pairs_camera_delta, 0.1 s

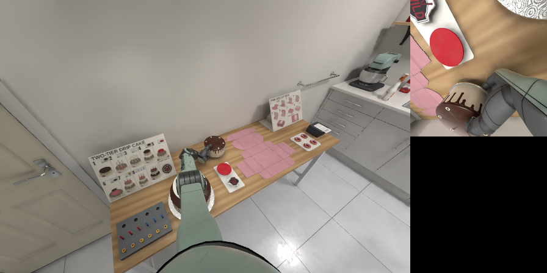R 33 106 1103, 59 -49 64, -4 78 63, 49, tips 20 10 149, 20 104 150, 8 52 90, -13 48 79. Base. Head 13 42. Camera 1667, 0 -74 -67

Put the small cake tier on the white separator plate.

grip=-5 thumb thumb_x=+0 thumb_y=+6 thumb_z=+0 index index_x=+0 index_y=+1 index_z=+0 middle middle_x=+0 middle_y=+0 middle_z=+0 ring ring_x=+0 ring_y=+0 ring_z=-1 | base forward=+0 left=+0 turn_left=+0.0 | head pan=-0.1 tilt=+0.0
